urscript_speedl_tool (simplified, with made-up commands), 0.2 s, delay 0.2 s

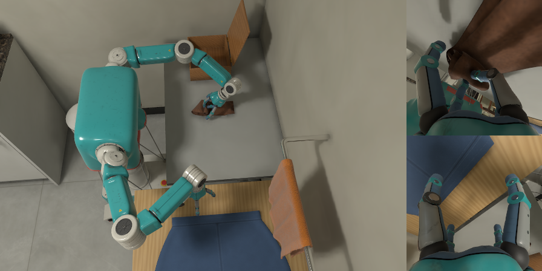R -37 1285 444, 0 100 0, -8 0 100, 126, tips 0 -73 123, 72 0 123, 0 72 123, -72 0 123. L 15 1396 974, -57 82 2, 82 57 -3, 1, tips 0 0 118, 68 0 123, 0 -14 125, -68 0 123. Camera 1429, -1 87 50, 100 1 0

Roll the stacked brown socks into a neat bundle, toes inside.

right: speedl(in_tool([0.000, 0.000, 0.000, 0.00, 0.00, 0.00]), a=5)
right: rq_move(0)
right: set_thumb([0.000, 0.000, 0.000])
right: set_index([0.000, 0.000, 0.000])
right: set_middle([0.000, 0.000, 0.000])
right: set_ring([0.000, 0.000, 0.000])
left: speedl(in_tool([0.002, -0.001, 0.001, 0.00, 0.00, 0.00]), a=5)
left: rq_move(255)
left: set_thumb([0.000, 0.000, 0.000])
left: set_index([0.000, 0.000, 0.000])
left: set_middle([0.000, 0.000, 0.000])
left: set_ring([0.000, 0.000, 0.000])
